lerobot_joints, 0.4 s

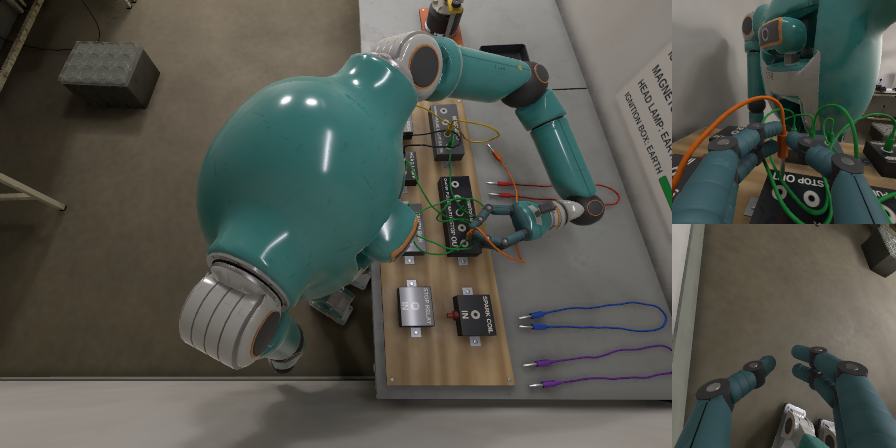R joints 21 0 125 23 90 41 20, -128 -315 360, -67 7 -74, -38 82 43, 17, tips 0 -18 145, 12 16 146, -12 16 146. L joints 57 56 -59 84 152 -100 -20, 309 148 905, -76 -65 -3, -65 76 -3, 5, tips 0 10 145, 12 -10 146, -12 -13 147. Torso joints 452. Base. Camera 193 -199 1580, -22 29 -93, 86 50 -5
{"right_j1.pos": 21.4, "right_j2.pos": -0.4, "right_j3.pos": 125.0, "right_j4.pos": 23.5, "right_j5.pos": 89.9, "right_j6.pos": 41.4, "right_j7.pos": 20.1, "right_grip.pos": 13, "right_thumb_x.pos": 0.0, "right_thumb_y.pos": -17.6, "right_thumb_z.pos": 145.4, "right_index_x.pos": 11.5, "right_index_y.pos": 16.2, "right_index_z.pos": 146.5, "right_middle_x.pos": -11.5, "right_middle_y.pos": 16.2, "right_middle_z.pos": 146.5, "left_j1.pos": 56.7, "left_j2.pos": 56.0, "left_j3.pos": -59.2, "left_j4.pos": 83.7, "left_j5.pos": 152.5, "left_j6.pos": -99.5, "left_j7.pos": -20.3, "left_grip.pos": 4, "left_thumb_x.pos": 0.0, "left_thumb_y.pos": 10.3, "left_thumb_z.pos": 144.6, "left_index_x.pos": 11.5, "left_index_y.pos": -10.2, "left_index_z.pos": 146.4, "left_middle_x.pos": -11.5, "left_middle_y.pos": -12.8, "left_middle_z.pos": 146.5, "t1.pos": 452.1, "forward.pos": 0.0, "left.pos": 0.0, "turn_left.pos": 0.0}

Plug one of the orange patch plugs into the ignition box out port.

{"right_j1.pos": 21.4, "right_j2.pos": -0.3, "right_j3.pos": 125.0, "right_j4.pos": 23.3, "right_j5.pos": 89.8, "right_j6.pos": 41.5, "right_j7.pos": 20.2, "right_grip.pos": 13, "right_thumb_x.pos": 0.0, "right_thumb_y.pos": -17.5, "right_thumb_z.pos": 145.4, "right_index_x.pos": 11.5, "right_index_y.pos": 16.0, "right_index_z.pos": 147.0, "right_middle_x.pos": -11.5, "right_middle_y.pos": 16.0, "right_middle_z.pos": 147.0, "left_j1.pos": 55.6, "left_j2.pos": 55.2, "left_j3.pos": -59.8, "left_j4.pos": 82.5, "left_j5.pos": 151.1, "left_j6.pos": -99.6, "left_j7.pos": -23.0, "left_grip.pos": 0, "left_thumb_x.pos": 0.0, "left_thumb_y.pos": -2.6, "left_thumb_z.pos": 138.5, "left_index_x.pos": 11.5, "left_index_y.pos": 0.0, "left_index_z.pos": 142.2, "left_middle_x.pos": -11.5, "left_middle_y.pos": -1.8, "left_middle_z.pos": 141.8, "t1.pos": 452.1, "forward.pos": 0.0, "left.pos": 0.1, "turn_left.pos": 0.0}
